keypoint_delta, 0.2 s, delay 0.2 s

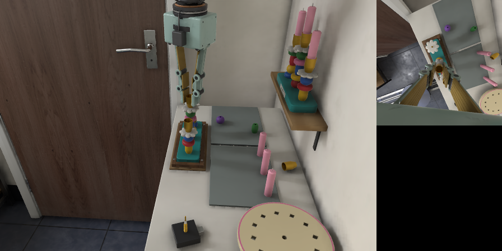R 3 414 806, 0 100 0, 83 0 -56, 25. Base. Camera 599, 0 54 84, 100 1 0

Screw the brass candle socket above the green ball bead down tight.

R500500500492501513508501489 B500500500
